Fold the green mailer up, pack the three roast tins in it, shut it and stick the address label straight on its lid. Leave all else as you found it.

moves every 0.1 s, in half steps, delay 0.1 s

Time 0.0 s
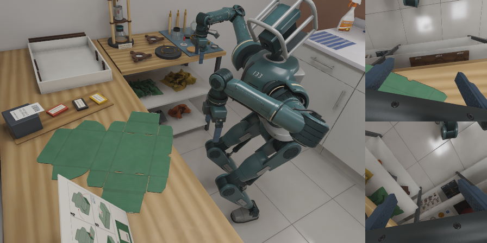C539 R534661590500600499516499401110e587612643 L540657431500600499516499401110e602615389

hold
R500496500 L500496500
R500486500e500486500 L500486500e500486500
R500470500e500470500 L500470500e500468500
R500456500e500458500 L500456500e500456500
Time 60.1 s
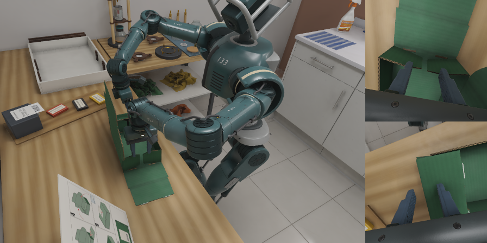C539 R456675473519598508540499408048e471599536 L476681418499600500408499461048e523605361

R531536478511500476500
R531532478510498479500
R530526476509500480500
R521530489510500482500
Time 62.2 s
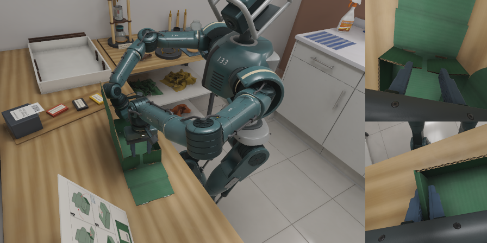C539 R463691473541589518540500409011e470614526 L476681418498600500408499461047e523605361

hold
hold
hold
R501510497 L505510497
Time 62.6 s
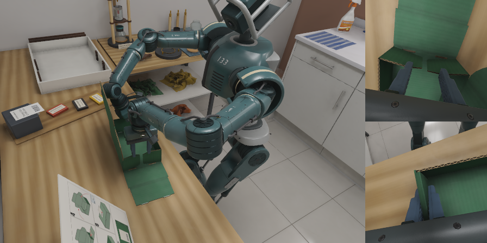C539 R463691473541589518540500409010e470614526 L476681418498600500408499461047e523605361

R500520496 L505500497
R501530497 L505500497
R501542497e501520487 L499500498
R502546499e501522487
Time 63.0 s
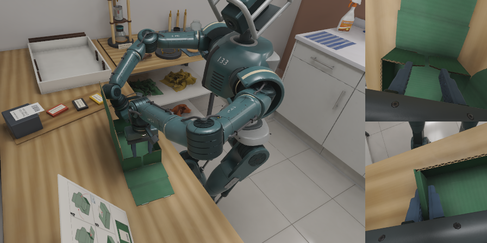C539 R463693473541589518541500409010e470615525 L477680417500600500408500461049e523604361

R502550499e502526489
R504546500
R506542501
hold
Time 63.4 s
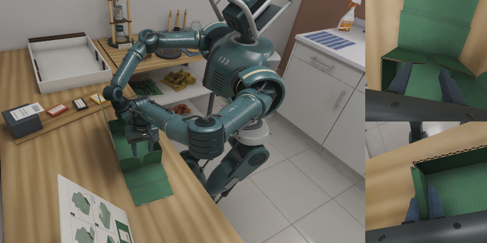C539 R462695472537591517540500408010e470615525 L477680418500600500408500461049e523604361

hold
hold
R509536503
R509536503
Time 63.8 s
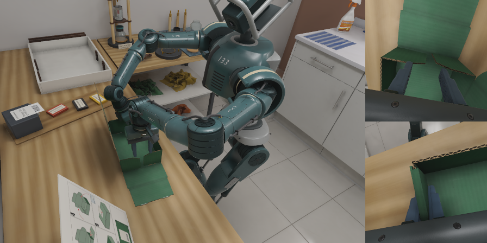C539 R462695472536592516541500409010e470614525 L477680418500600500408500461049e523604361

R509526503
R509508503
R509500503
R509498503
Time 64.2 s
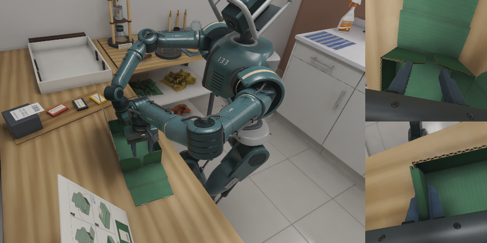C539 R462695472536592516541500409010e470614526 L476680417500600500408500461049e523604361

hold
hold
R507510503
R507520503
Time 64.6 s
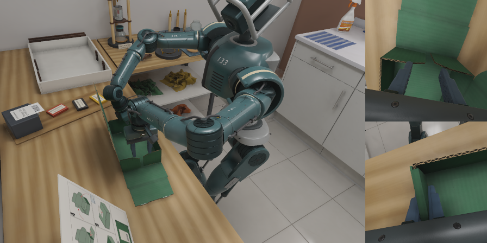C539 R462694472538591517540500408010e470614526 L476680417500600500408500461048e523604361

R507530503 L500506500
R507540503
R507542503
R508542505
